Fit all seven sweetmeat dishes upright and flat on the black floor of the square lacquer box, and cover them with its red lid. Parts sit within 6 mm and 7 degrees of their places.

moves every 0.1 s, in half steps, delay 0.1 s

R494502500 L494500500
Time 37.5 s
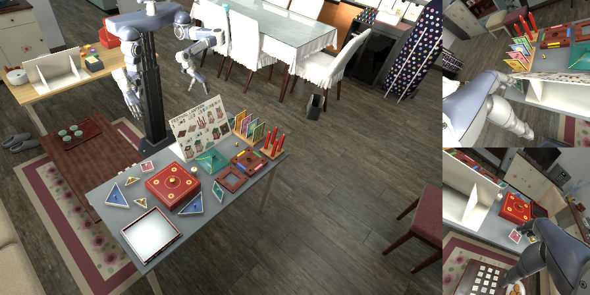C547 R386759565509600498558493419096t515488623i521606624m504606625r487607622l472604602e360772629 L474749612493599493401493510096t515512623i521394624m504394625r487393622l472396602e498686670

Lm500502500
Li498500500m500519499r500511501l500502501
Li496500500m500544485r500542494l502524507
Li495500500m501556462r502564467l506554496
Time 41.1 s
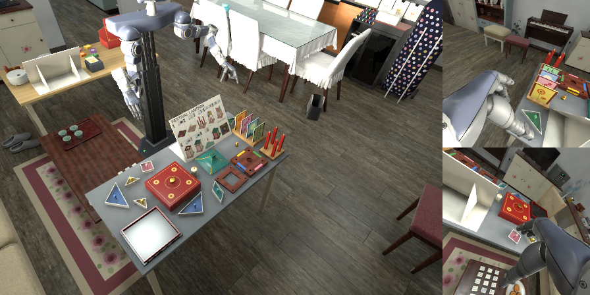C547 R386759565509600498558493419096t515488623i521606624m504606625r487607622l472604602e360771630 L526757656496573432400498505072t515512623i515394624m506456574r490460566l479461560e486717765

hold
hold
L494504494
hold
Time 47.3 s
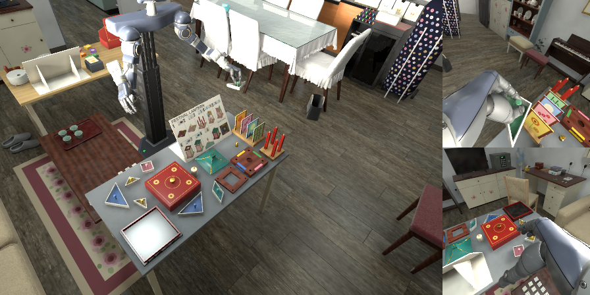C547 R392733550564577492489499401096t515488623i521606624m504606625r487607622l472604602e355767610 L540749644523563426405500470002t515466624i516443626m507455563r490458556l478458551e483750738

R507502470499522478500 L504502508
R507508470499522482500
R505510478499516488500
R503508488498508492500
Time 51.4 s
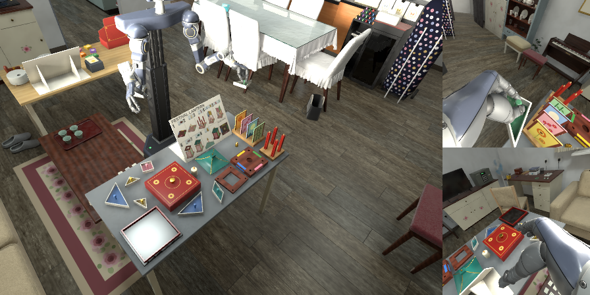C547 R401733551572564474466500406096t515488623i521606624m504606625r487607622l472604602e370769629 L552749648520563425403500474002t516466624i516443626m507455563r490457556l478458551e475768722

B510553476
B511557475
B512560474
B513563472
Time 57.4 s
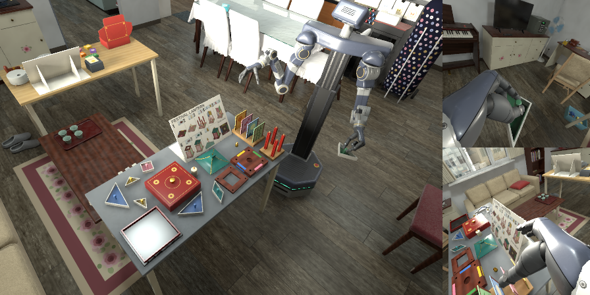C547 R558734621488564424401500516096t515488623i521606624m504606625r487607622l472604602e627769666 L681749490430563467457500590002t515466624i516443626m507455563r490457556l478458551e740768581

B520546467
B519543469
B517540471
B516536474
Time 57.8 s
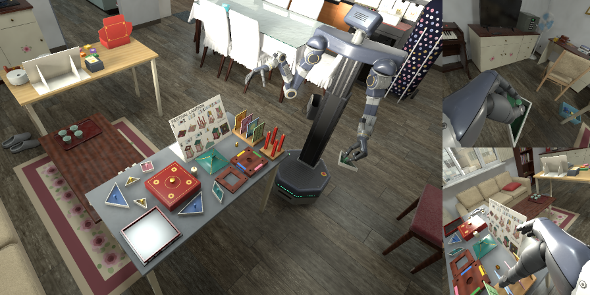C547 R567734616480564426404500526096t515488623i521606624m504606625r487607622l472604602e640769654 L676749474427563474467500594002t516466624i516443626m507455563r490457556l478458551e744768558

B514533477
B512529480
B510525483
B509520485
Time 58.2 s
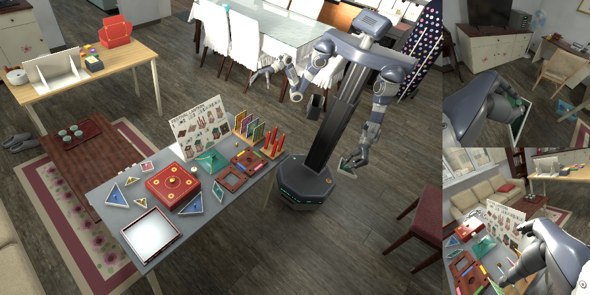C547 R573734612475564428406500533096t515488623i521606624m504606625r487607622l472604602e649769645 L671749462425563480474500596002t516466624i516443626m507455563r490457556l478458551e745768542

B507516488
B505512491
B503508494
B502504497
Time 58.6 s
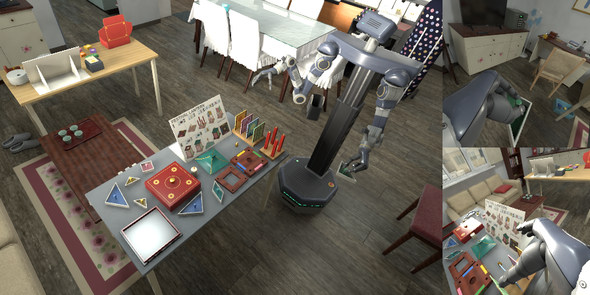C547 R576734610472564429407500537096t515488623i521606624m504606625r487607622l472604602e653769640 L669749457424563483477500597002t516466624i516443626m507455563r490457556l478458551e746768533

B501503497
B502507493
Lt501489497 B505513485
B507520477
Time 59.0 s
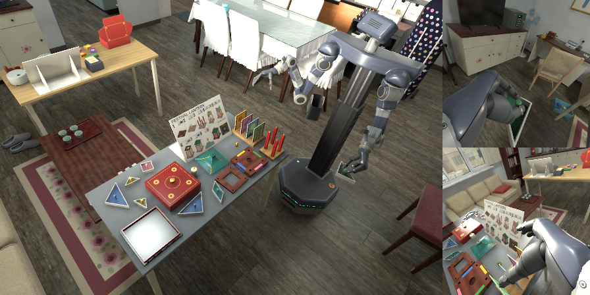C547 R577734611471564429408501538096t515488623i521606624m504606625r487607622l472604602e655769639 L667749456424563483479500598002t516466624i516443626m507455563r490457556l478458551e745768531

B509526470
B511532463
B514537457
B516542451
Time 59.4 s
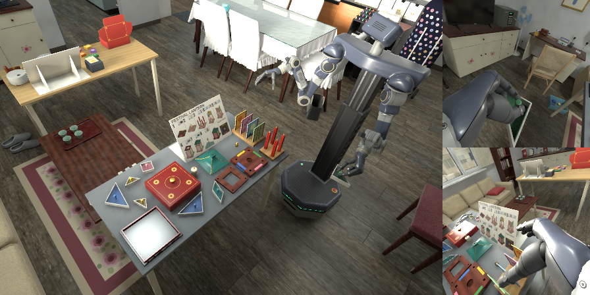C547 R582734613465564432411501546096t515488623i521606624m504606625r487607622l472604602e662769634 L658749450423563490487500599002t516466624i516443626m507455563r490457556l478458551e743768518

B518546445
B520550440
B522554436
B523558431
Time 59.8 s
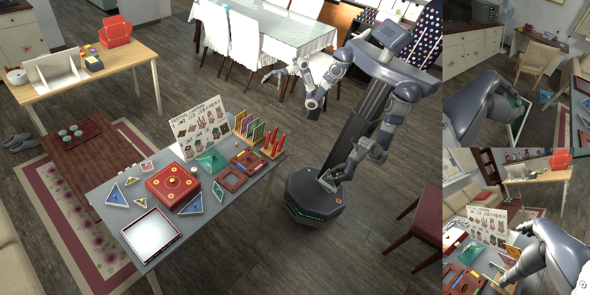C547 R592734616454564439420501560096t515488623i521606624m504606625r487607622l472604602e674769623 L641749443422563503504500600002t516466624i516443626m507455563r490457556l478458551e735768496

B524561428
B526563425
B527565423
B527566421
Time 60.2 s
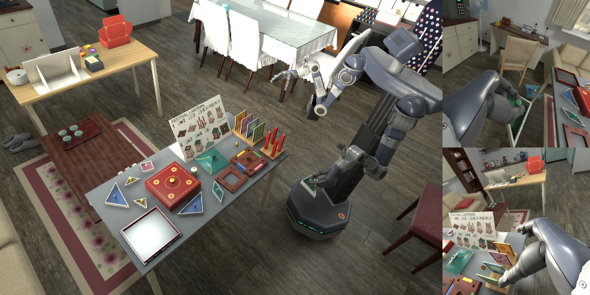C547 R606734616442564450435500576096t515488623i521606624m504606625r487607622l472604602e688769606 L616749437425563520525500597002t516466624i516443626m507455563r490457556l478458551e720768468

B527566420
B528566420
B528566421
B527566422
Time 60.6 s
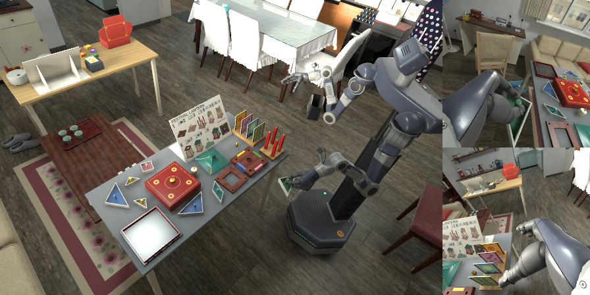C547 R621733614432564466455500590096t515488623i521606624m504606625r487607622l472604602e698769584 L588749438432563538548500588002t516466624i516443626m507455563r490457556l478458551e696768443

B526564424
B525562427
B524559430
B522556434
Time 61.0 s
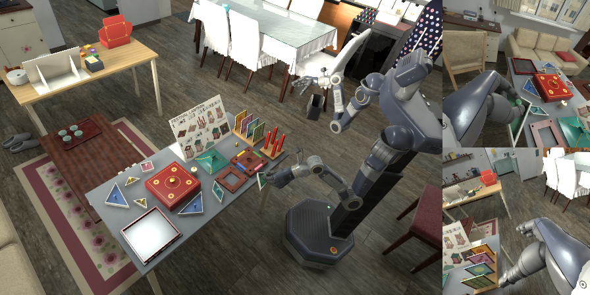C547 R635733608426564482477500597096t515488623i521606624m504606625r487607622l472604602e703769561 L561749444443563552567500574002t516466624i516443626m507455563r490457556l478458551e668768424

B520552438
B519547443
B517543449
B515539455
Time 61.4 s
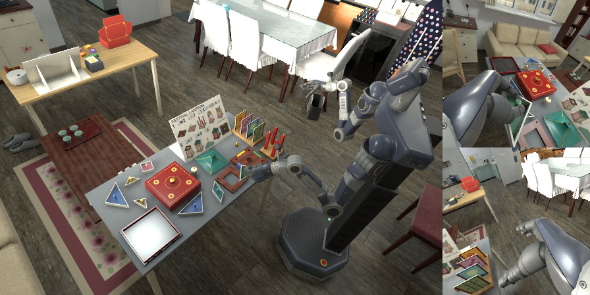C547 R644733601424564497496500600096t515488623i521606624m504606625r487607622l472604602e703769542 L541749454454563562580500560002t516466624i516443626m507455563r490457556l478458551e642768415

B512533461
B510527467
B507522474
B505516482
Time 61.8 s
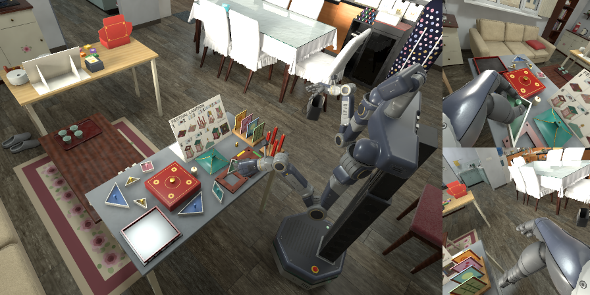C547 R650733595424564507509500600096t515488623i521606624m504606625r487607622l472604602e700769530 L529749463462563568587500550002t516466624i516443626m507455563r490457556l478458551e625768411

B503509489
B502504496
B502504500
B505509502
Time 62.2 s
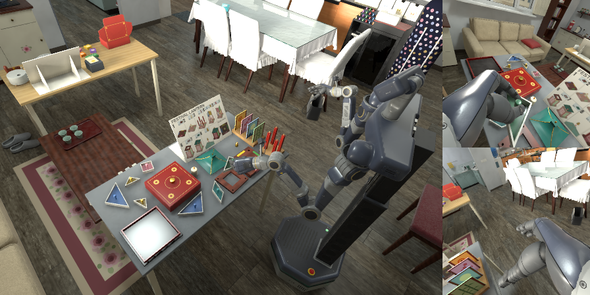C547 R652733594424564509513500599096t515488623i521606624m504606625r487607622l472604602e699769526 L526749466464563569589500546002t516466624i516443626m507455563r490457556l478458551e619768410

B509515502
B513522503
B516528504
B520533505
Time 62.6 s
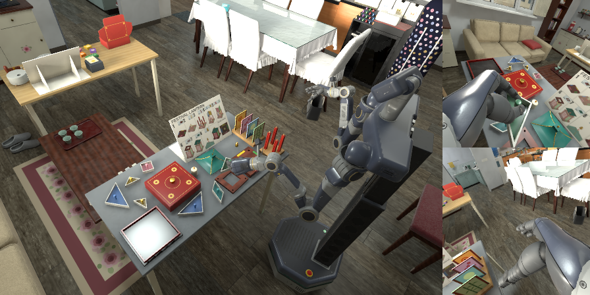C547 R645734591424564509512501599096t515488623i521606624m504606625r487607622l472604602e693769523 L521749462464563569588500547002t516466624i516443626m507455563r490457556l478458551e613768407

B523538505
B525543506
B527547507
B529551508
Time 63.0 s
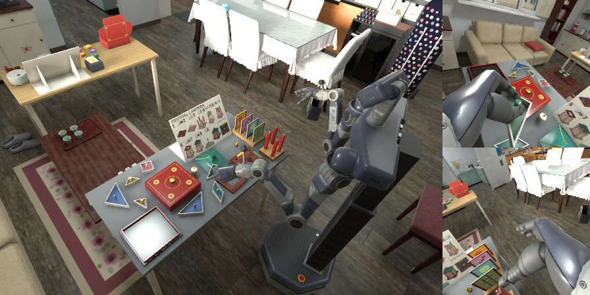C547 R628734583424564508511501599096t515488623i521606624m504606625r487607622l472604602e674769515 L505749452463563568588500548002t516466624i516443626m507455563r490457556l478458551e597768397

B531554508
B533557508
B534559508
B535561508
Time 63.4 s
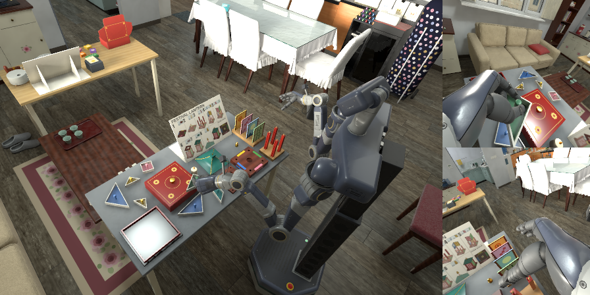C547 R598734567424564506508501600096t515488623i521606624m504606625r487607622l472604602e649769502 L479749433461563567586500550002t516466624i516443626m507455563r490457556l478458551e575768382

B536561509
B536562509
B536562509
B535561509
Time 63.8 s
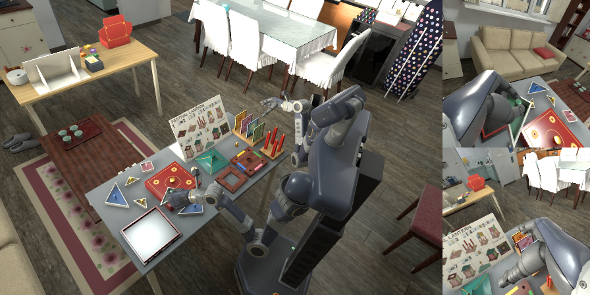C547 R568734550424564504505501600096t515488623i521606624m504606625r487607622l472604602e620769486 L452749413459563566585500553002t516466624i516443626m507455563r490457556l478458551e549768364

B534559509
B533557508
B532554507
B529550507
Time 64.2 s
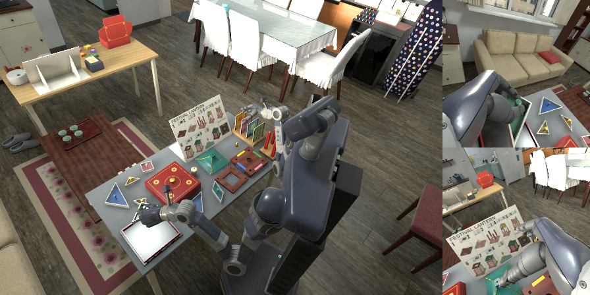C547 R538734532424564502503500600096t515488623i521606624m504606625r487607622l472604602e593769470 L426749393458563565584500555002t516466624i516443626m507455563r490457556l478458551e525768347

B527547507
B525543506
B522538505
B519532505
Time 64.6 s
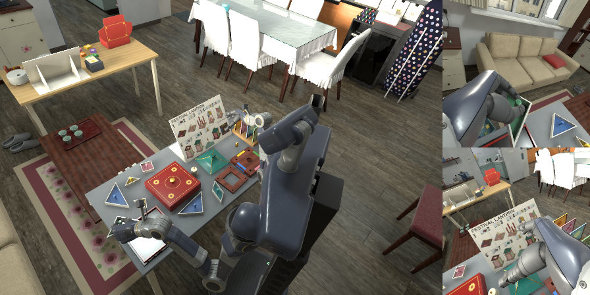C547 R515734518424564500501500600096t515488623i521606624m504606625r487607622l472604602e571769457 L406749376456563564582500557002t516466624i516443626m507455563r490457556l478458551e505768332

B516527504
B512521503
B509515502
B506509501
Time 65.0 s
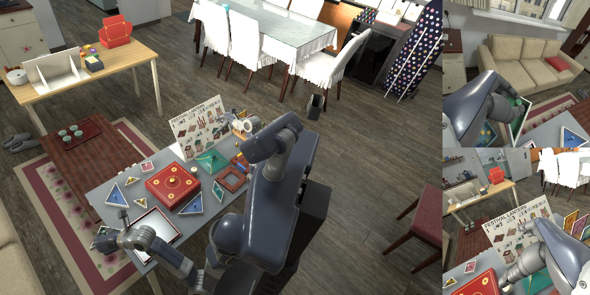C547 R502734509424565499499500600096t515488623i521606624m504606625r487607622l472604602e558769449 L394749366456563564582500558002t516466624i516443626m507455563r490457556l478458551e494768324

hold
hold
Lt500489497i502512496
hold
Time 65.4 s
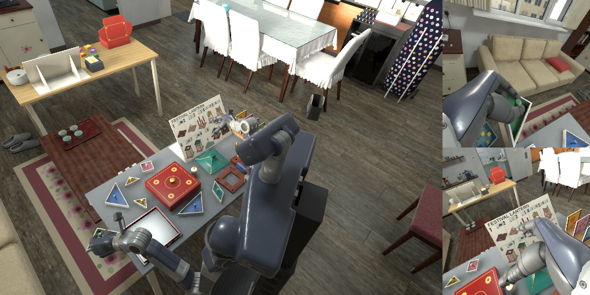C547 R499734508424564499499500600096t515488623i521606624m504606625r487607622l472604602e556769448 L392749364455563564582500558002t516466624i516443626m507455563r490457556l478458551e492768322

hold
hold
hold
hold
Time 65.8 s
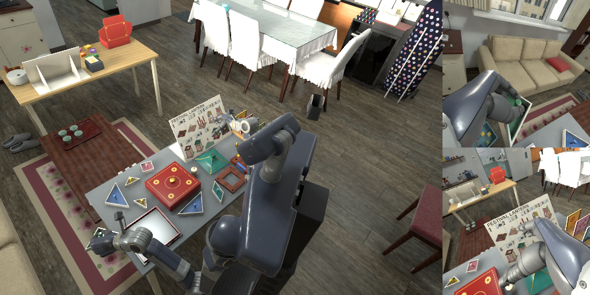C547 R499734508424564499499501600096t515488623i521606624m504606625r487607622l472604602e556769448 L392749365455563563582500558002t515466624i517443626m507455563r490457556l478458551e492768322

hold
hold
R502506498e500508500 L502506498e498506500
R500518498e500520500 L502518498t502489497e498518500
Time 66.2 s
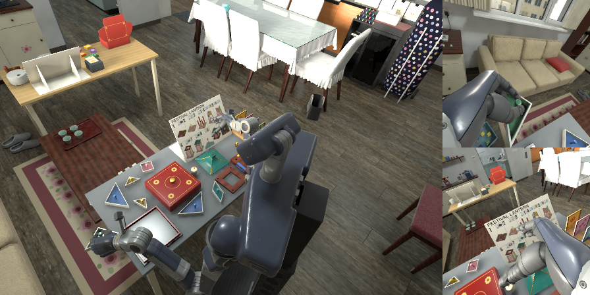C547 R500734508423564499499501600096t515488623i521606624m504606625r487607622l472604602e556769448 L392749365455563563582500558002t515466624i517443626m507455563r490457556l478458551e492768322

R502530498e500532502 L502530498e498532500
R502540500e500540498 L502540500e500540500
R502550500e501544488 L502550500e506544502
R502550498e501544488 L502548498e506542502
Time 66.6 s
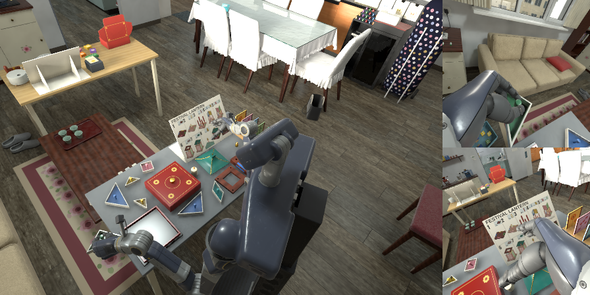C547 R499740508423564499499500600096t515488623i521606624m504606625r487607622l472604602e556776447 L392756365455563563582500558002t515466624i517443626m507455563r490457556l478458551e492775322

R502542498e500542498 L502542498e500540500
R502540498e500542500 L502540498e500540500
R502538498e500540502 L502538498e498540500
R502538498e500540502 L502538498t503489497e498540500
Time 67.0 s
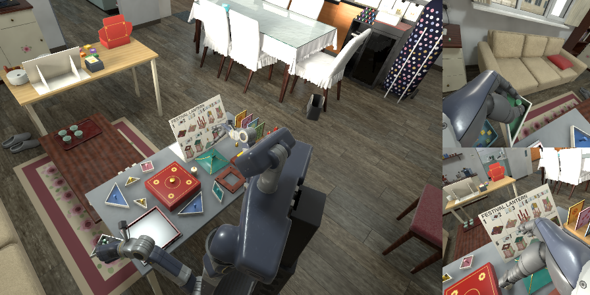C547 R499751508424564499499501600096t515488623i521606624m504606625r487607622l472604602e556785445 L392766365455563563582500558002t515466624i517443626m507455563r490457556l478458551e493784322

R502540500e500540502 L502538500e498540500
R502540500e500540500 L502540500e498540500
R502538498e498540500 L502538498e498540500
R502538498e498540502 L502536498e496540500
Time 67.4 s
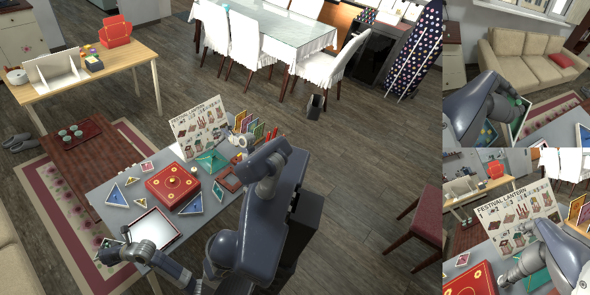C547 R499760508423564499499501600096t515488623i521606624m504606625r487607622l472604602e556794445 L392775365455563563582500558002t516466624i517443626m507455563r490457556l478458551e493793322

R502538498e500540504 L502538500e496540500
R502540500e500540502 L500540498e498540500
R502540500e500540500 L502540498e500540500
R502538498e500540504 L502536498e498540498
